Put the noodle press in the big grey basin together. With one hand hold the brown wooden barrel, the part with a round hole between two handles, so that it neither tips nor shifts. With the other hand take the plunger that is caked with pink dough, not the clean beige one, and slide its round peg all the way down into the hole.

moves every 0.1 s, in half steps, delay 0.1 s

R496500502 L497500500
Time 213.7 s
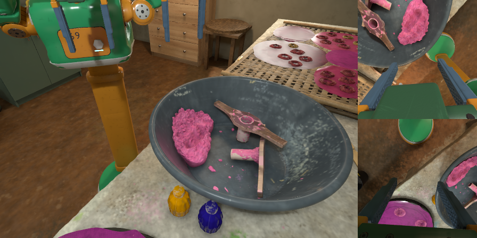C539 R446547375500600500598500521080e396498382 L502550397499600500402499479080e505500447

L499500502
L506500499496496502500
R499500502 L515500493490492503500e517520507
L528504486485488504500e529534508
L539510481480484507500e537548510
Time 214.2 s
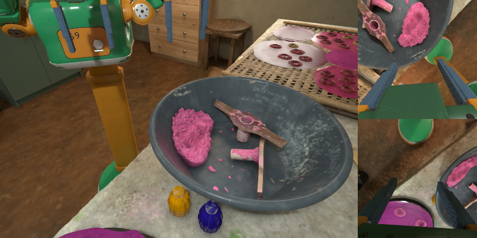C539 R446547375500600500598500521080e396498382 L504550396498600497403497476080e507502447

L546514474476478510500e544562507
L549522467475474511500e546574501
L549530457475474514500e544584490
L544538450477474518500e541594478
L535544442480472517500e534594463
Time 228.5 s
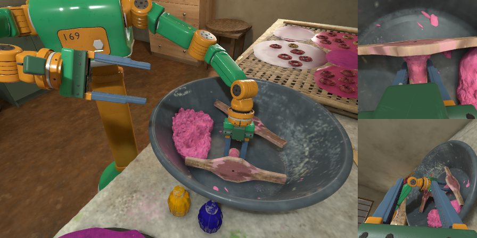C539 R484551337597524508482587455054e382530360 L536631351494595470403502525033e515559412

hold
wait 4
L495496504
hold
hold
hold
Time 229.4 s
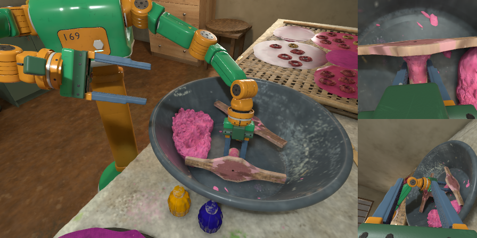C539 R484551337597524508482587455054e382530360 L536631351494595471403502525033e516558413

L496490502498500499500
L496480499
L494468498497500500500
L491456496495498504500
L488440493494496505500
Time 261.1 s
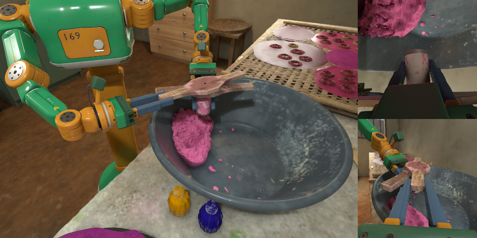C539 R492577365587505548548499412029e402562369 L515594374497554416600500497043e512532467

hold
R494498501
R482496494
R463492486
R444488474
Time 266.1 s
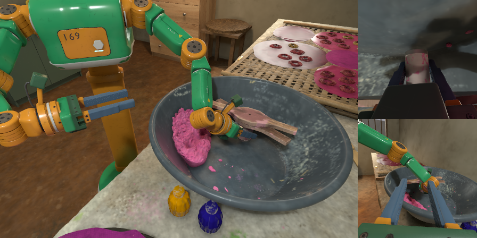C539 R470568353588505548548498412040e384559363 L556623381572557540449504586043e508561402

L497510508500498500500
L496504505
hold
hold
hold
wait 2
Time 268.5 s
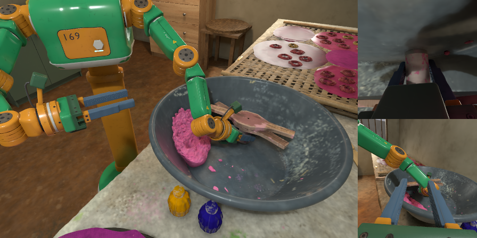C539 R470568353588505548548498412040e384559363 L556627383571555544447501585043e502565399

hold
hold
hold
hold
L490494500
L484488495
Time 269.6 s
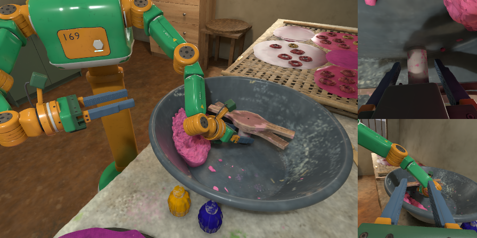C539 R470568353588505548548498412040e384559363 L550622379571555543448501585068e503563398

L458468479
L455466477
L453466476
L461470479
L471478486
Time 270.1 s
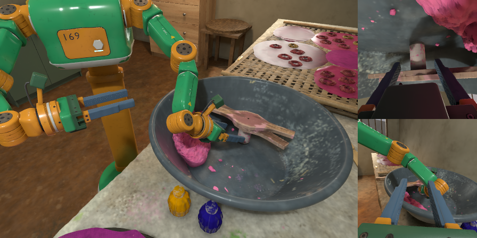C539 R470568353588505548548498412040e384559363 L539614372571555543448501585068e500560394

L484488495
hold
hold
hold
hold
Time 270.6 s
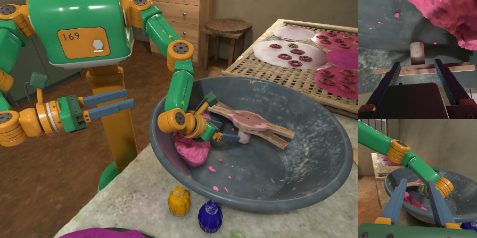C539 R470568353588505548548498412040e384559363 L536612370571555544447501585068e499559392

hold
hold
hold
hold
hold
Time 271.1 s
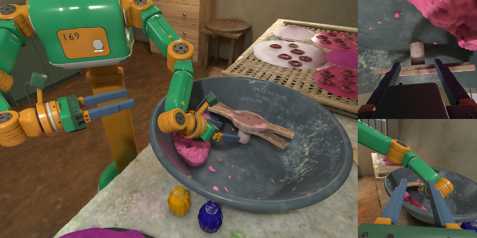C539 R470568353588505548548498412040e384559363 L536612370571555544447501585068e498559392

done
